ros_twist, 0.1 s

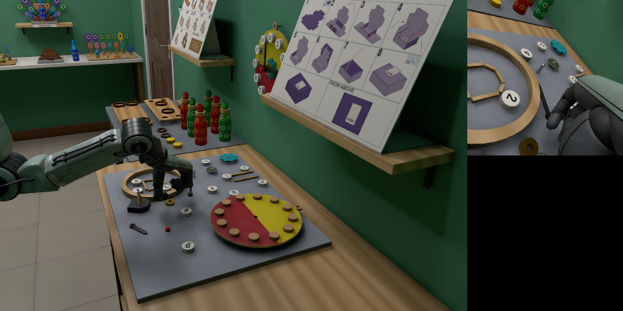R 426 -308 47, 0 0 -100, 100 -9 0, 22, tips 22 28 129, 23 84 130, 8 52 90, -13 48 80. Base. Camera -303 -932 610, 79 45 -42, 51 -86 2

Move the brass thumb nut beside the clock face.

twist: {linear: {x: 0.003, y: 0.007, z: -0.033}, angular: {x: 0.00, y: 0.00, z: 0.00}}
gripper: {position: 0.021}
thumb: {thumb_x: 0.000, thumb_y: 0.000, thumb_z: 0.000}
index: {index_x: 0.000, index_y: 0.000, index_z: 0.000}
middle: {middle_x: 0.000, middle_y: 0.000, middle_z: 0.000}
ring: {ring_x: 0.000, ring_y: 0.000, ring_z: 0.000}
cmd_vel: {linear: {x: 0.000, y: 0.000}, angular: {z: 0.00}}
